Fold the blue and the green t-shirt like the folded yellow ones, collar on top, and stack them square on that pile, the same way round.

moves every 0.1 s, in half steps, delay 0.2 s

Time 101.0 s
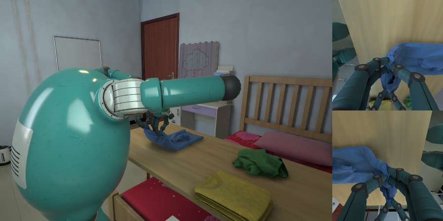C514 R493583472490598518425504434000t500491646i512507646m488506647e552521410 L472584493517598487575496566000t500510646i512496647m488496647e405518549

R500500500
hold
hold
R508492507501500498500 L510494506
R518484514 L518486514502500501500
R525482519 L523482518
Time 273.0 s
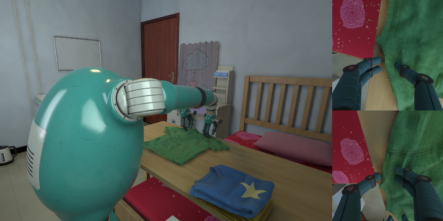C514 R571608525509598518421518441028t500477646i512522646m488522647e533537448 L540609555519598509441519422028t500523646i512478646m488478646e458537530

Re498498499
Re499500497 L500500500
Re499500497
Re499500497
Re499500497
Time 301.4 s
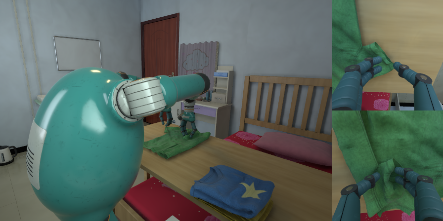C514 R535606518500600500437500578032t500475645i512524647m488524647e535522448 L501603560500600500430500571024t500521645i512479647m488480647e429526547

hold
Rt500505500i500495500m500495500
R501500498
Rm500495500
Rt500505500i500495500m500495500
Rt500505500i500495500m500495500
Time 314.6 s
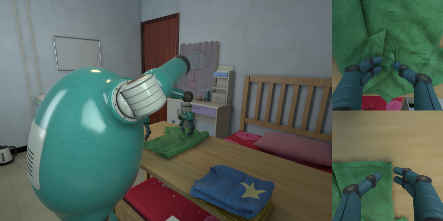C514 R468603499500600500430500571026t500478645i512521646m488521647e515504456 L534608529500600500430500571024t500521645i512479647m488480647e461533528

L501508498
L500508500
L500508500
L500508500
L500510500
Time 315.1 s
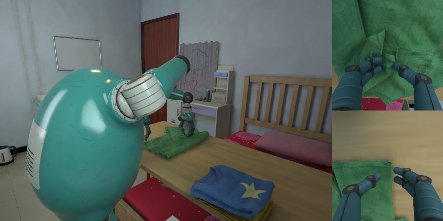C514 R468603499500600500430500571026t500478645i512521646m488521647e515504456 L534610529500600500430500571024t500521645i512480647m488480647e461534528

hold
hold
Lm500499500
Li500499500
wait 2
L497496501m500498501
L498484499i500499501
L498474499
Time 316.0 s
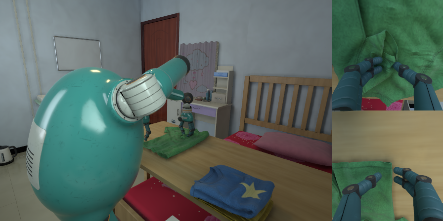C514 R468603499500600500430500571026t500478645i512521646m488521647e515504456 L535611529501600500430500571024t500521645i512480646m488481646e461534528

L497466501
L495466502499498502500i500501500m500501500
L492468503
L490470509
L486472514
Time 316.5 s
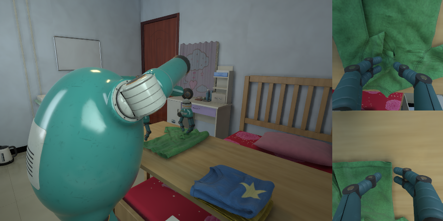C514 R468602499500600500430500571026t500478645i512521646m488521647e515504456 L533603529500600500429500571025t500521645i512479647m488479647e460530529

L480476518
L476480521
L478484521
L482488518
L489494511
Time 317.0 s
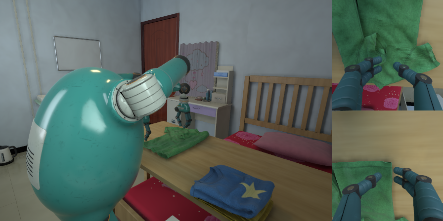C514 R468602499500600500430500571026t500478645i512521646m488521647e515504456 L528596534500600500429500571024t500521645i512480647m488480647e455526534

hold
hold
L491502511m500499500
Rt500503499i500498499m500497499 L482500523e484492513
Rt500499500i500501500m500499500 L477500530e479490515
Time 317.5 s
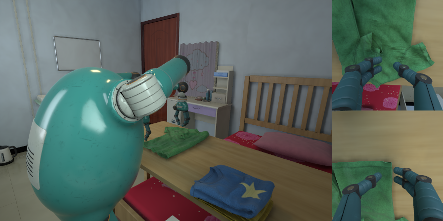C514 R468603499500600500430500571026t500478645i512521646m488521647e515504456 L526595536499600500429500571024t500521645i512480647m488480647e452525535

R502500501t500503500i500498500m500498500 L475500529
R504500502t500505499i500496500m500496499 L474500532
R502504501t500506498i500495499m500495499 L470502535
R502504501t500498500i500501500m500501500 L469502539500502500500
Rt500496501i500503501 L469500539
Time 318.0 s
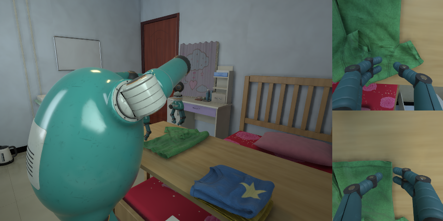C514 R469603499500600500430500571020t500481645i512519646m488518646e515504456 L520595544499600500429500571024t500521645i512480647m488479647e447524539

R501502503m500504501 L469500539
R502502501t500498501 L468502541
R502504501 L467510543
R504504502 L467516543
L471522538e479504509
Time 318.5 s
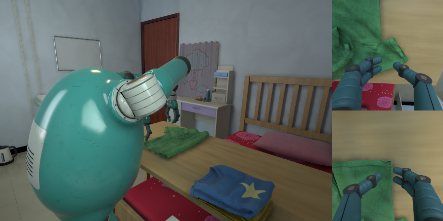C514 R469603499500600500430500571024t500479645i512520647m488520646e515505456 L511596555500600500430500571024t500521645i512480647m488479647e438524544

R502504501 L476526533
R502506501 L483526521
R502508501 L489528515
R502512501 L494532509
R503514499 L497532503
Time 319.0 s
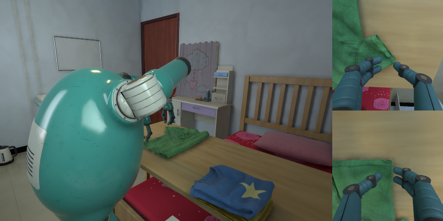C514 R470605500500600500430500571025t500478645i512520647m488520647e516506457 L504602564500600500430500571024t500521645i512480647m488479647e433527546

L499518502
R500502500 L500506500
hold
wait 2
R498504499499502502500 L500504500
R498508499 L500508500
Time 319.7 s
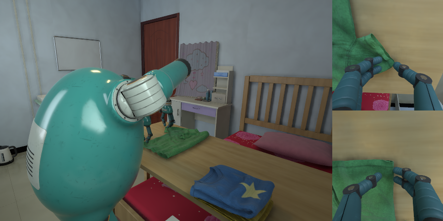C514 R470607500500600500430500571025t500478645i512520647m488520647e516508457 L504607565500600500430500571024t500521645i512480647m488479647e433530546

R500510500 L500512500
R500510500 L502512501503500499500
R500508500 L500510500
R500506500 L501508498
R500504500 L500506500
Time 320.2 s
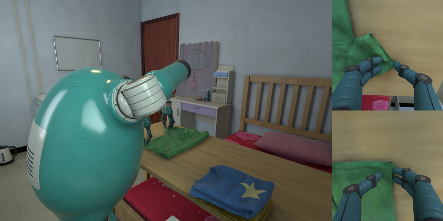C514 R470609499499600500430500572025t500478645i512520647m488520647e516509457 L504609565500600501430499571024t500521645i512480647m488479647e434531546

hold
L500500500
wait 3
R500502500
R500504500 L500504500
R500504500 L500506500
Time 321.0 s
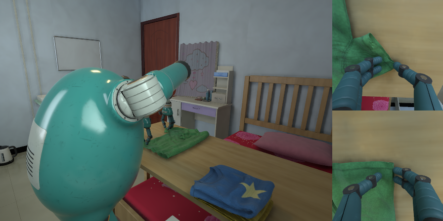C514 R470610499499600500430500572025t500478645i512520647m488520647e516510457 L504611565500600501430499571024t500521645i512480647m488479647e434532546

R500504500 L500508500i500499500
R500506500
R500506500 L499508502
R500508500
R500506500 L497508501
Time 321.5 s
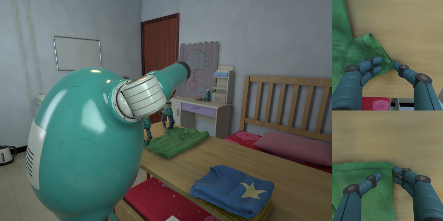C514 R470611499500600500430500572024t500479645i512520647m488520647e516511458 L504611565500600501430500571024t500521645i512481646m488480646e434532546

Li500498501
Rt500499501 Li500497501
hold
Lm500498501
Li500496501
Rt500504501i500495500m500495500 L500508500t500495500i500503501m500504501
R501504498 L501508498
R503504497i500495500 L503506497t500495500i500503501
R503506497t500505500i500494500m500495500 L503506499t500495500i500504500m500505500
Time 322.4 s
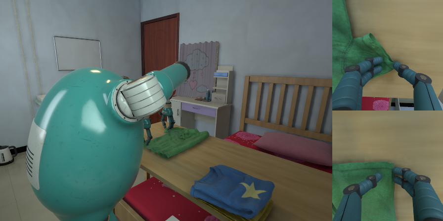C514 R470611499500600499430500572022t500480645i512519647m488519647e516511458 L504611564501600501430500571020t500519645i512482646m488482646e434532546

R503506497t500505500i500494500m500495500 L501508498t500495500i500504500m500505500
R504504495t500505500i500494500m500495500 L502506496t500495500i500504500m500505500
R504504495t500505500i500494500m500495500 L503506497t500495500m500504500
R503504497t500505500i500494500m500495500 L503508497t500495500i500503501m500504501
R503504497t500505500i500494500m500494500 Lt500495500i500503501m500504501
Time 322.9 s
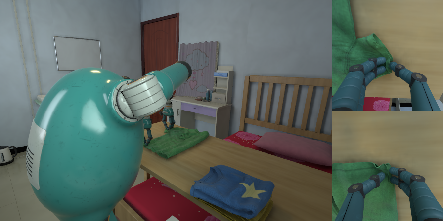C514 R471610498500600500430500572008t500487645i512511647m488512647e517510457 L505611563501600501430500571006t500512645i512488646m488489646e435533545

Rt500505500i500494499m500494499 L500506500t500495500i500503501m500503501
R500506500t500505500i500493499m500494499 Lt500495500i500504501m500504500
Rt500499500m500494499 Lt500494500i500504500m500505500
Ri500494499m500494500 L497510501t500494499i500505500m500505500
R499506502m500493500 Lt500498499i500506500m500503500
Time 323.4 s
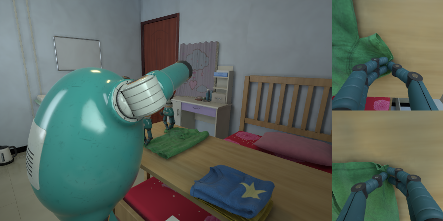C514 R472610497500600500430500572000t500491646i512506648m488507647e518510457 L506611562501600501430500571000t500507646i512493647m488493647e435533545

R500504500t500507497i500494497m500496497 L497510503m500501499
Rt500513495i500491495m500492495 L497508503t500491496i500504498m500505498
Rt500519492i500487493m500489493 Lt500485493i500507496m500509496
R500504500 Lt500480490i500511494m500513494
Lm500514494
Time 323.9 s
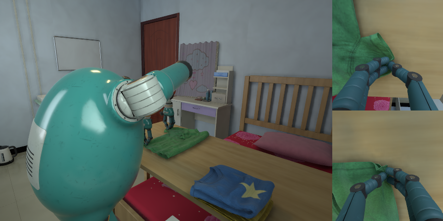C514 R472610498500600500430500572000t500490645i512503647m488504647e518510457 L506611562501600501430500571000t500508647i512495647m488494647e435532545

Lt500481490
Rt500516492
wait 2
L501496498
R500502500501500503500 L503486497
R500498500 L507476494498500499500
R501498498504498502500 L507472492
R501496498504498502500 L509470489
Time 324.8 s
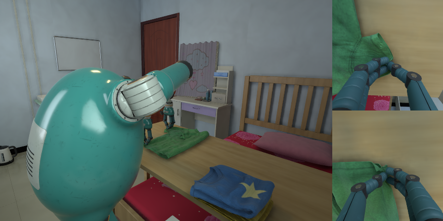C514 R472610498499600500430499572000t500491645i512504647m488504646e518510456 L506609562500600501430499571000t500506647i512495647m488494647e435532545

R502494496 L512472487
R502494496503500503500 L514472486
R502494496504500506500 L515472485
R503494497 L518470482501500498500
R503494497503500503500 L520472478
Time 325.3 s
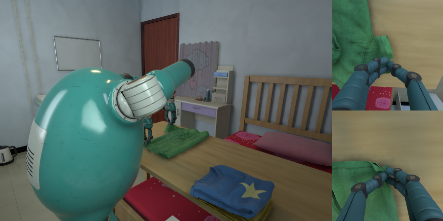C514 R472609497497600503430495571000t500491645i512504647m488503646e520508455 L509601559501600500430500571000t500506647i512495647m488494647e436528545

R504494495505500504500 L523472475
R504494495506500507500 L526476474501500498500
R505494493506500507500 L528480473e522484488
R507494492508500507500 L529486471503500499500
R508494490509500510500 L531488467
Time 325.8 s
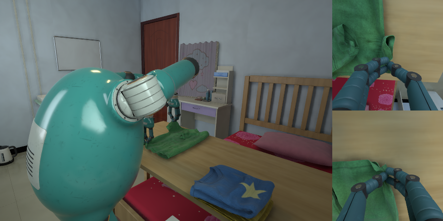C514 R473607496492599508430489571000t500491645i512504647m488502646e524506453 L516593553502600501430501571000t500506647i512495647m488494647e440525543

R510494491509500510500 L531492465
R510496491509500510500 L533492466501500498500
R509498489511500511500e524492479 L531496467
R509500489511500511500 L531502467502500496500
R508502490511500511500 L531506467
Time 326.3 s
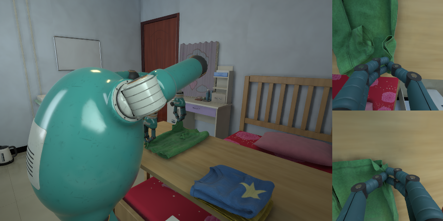C514 R475605494484598515431478569000t500491645i512504647m488502646e531505447 L524590544503600503430500571000t500506647i512495647m488494647e447522539

R508504490511500511500 L531512467503500499500
R509504489511500511500 L532516470503500499500
R508502490509500510500 L529516471
R506504491509500510500 L525518471501500498500
R505504493508500507500 L523518475e521504480
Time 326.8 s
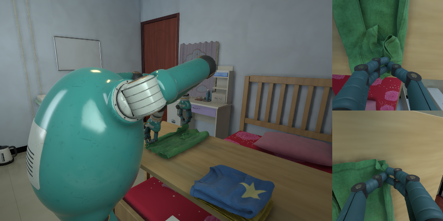C514 R478606491474593526435463566000t500491645i512504647m488502646e539505441 L533593535505600504430500571000t500506647i512495647m488494647e455524534

R504504495507500505500 L522520479501500498500
R504506495507500505500 L519520480
R504506495504500506500e513510490 L517526479501500498500
R503506497504500506500e510508491 L518524483
R503504497505500504500 L515522485
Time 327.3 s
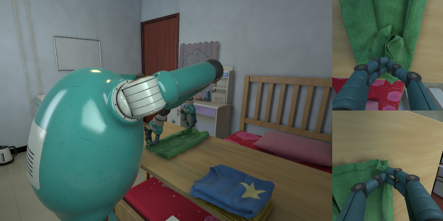C514 R479607490468589532437454563000t500491645i512504647m488502645e545509436 L539598528506600505430501571000t500506647i512495647m488494647e461527528

R502504496505500504500 L514520486503500499500
R501506498503500503500 L510522487
L505512493
hold
R500500500 L500500500
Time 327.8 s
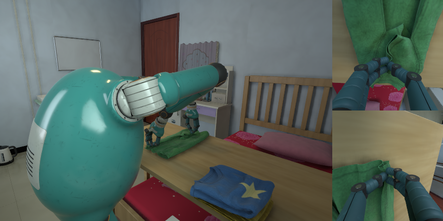C514 R480608489464587535439450562000t500491645i512504647m488502645e548512434 L543604524507600506430500571000t500506647i512495647m488494647e465531524

L500502500
hold
R501500498 L503502497
R503500497 L504504495
R504500495 L507506492501500498500
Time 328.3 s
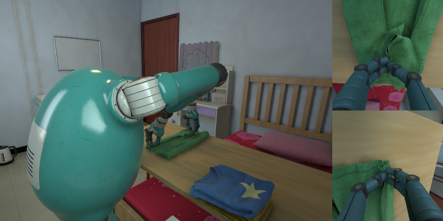C514 R480608489465587535439450562000t500491645i512504647m488502645e548512433 L543604525507600506430500571000t500506647i512495647m488494647e465531524

R505500493 L508506490
R505500493 L510506491
R504500495 L509508493503500499500
R504502495 L509508493
R504500495 L508508490
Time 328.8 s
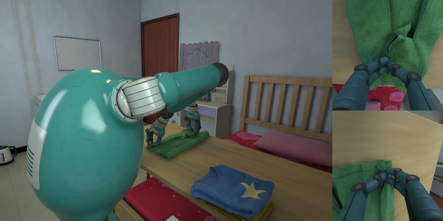C514 R481608488465587535439450562000t500491645i512504647m488502645e549512432 L545605522508599507430500571000t500506647i512495647m488494647e467532522

R504500495 L507506492501502498500
R504500495 L507504494
hold
hold
hold
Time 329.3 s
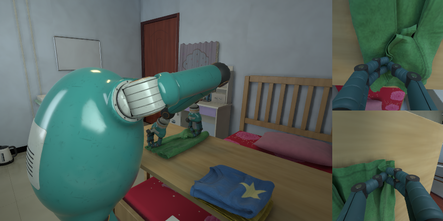C514 R482608487465587535439450562000t500491645i512504647m488502645e550512431 L547607521509599508430500572000t500506647i512495647m488494647e468533520

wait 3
R500498500t500513494i500490495m500495497 Lt500485492i500509495m500510495
Rt500502497i500501497m500505499 L503500499t500498496i500499498m500500498
R503496499t500491500i500513499m500515501 L503498497t500511498i500489499m500489499
Rt500487500i500515499m500517501 L504498495t500515499i500486500m500486499
R501496498t500486502i500516501m500516502 L503498497t500517500i500485501m500486500
R501496498t500492501i500509501m500508501 L502500496t500509501i500492501m500492501
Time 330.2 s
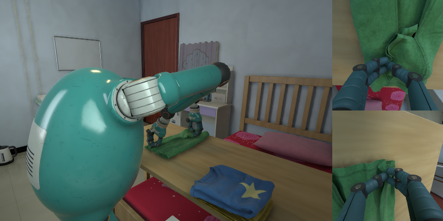C514 R482607487465587535439450562000t500491644i512506646m488506645e550511430 L548607520509599508430500572000t500507645i512493645m488492646e469534519

Rt500498500i500503500 L503498499t500503501m500497501
R503498499 L503498499
R503496499 L503498497t500499500
hold
hold
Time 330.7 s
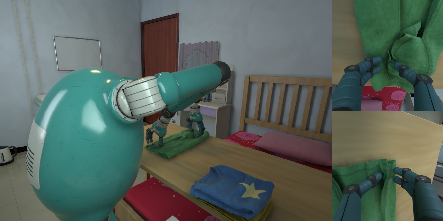C514 R483607486465587535439450562024t500479645i512520646m488520647e550510430 L548606520509599508430500572025t500522646i512480647m488479647e470534518

hold
R500500500
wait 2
R503500497496502494500t500498500i500502500m500502500 L504500495t500502500i500499500m500499500
R507500492491502490500 L506500491
R508500490488500487500 L508500490503498499500
R508500490488500487500 L508500490
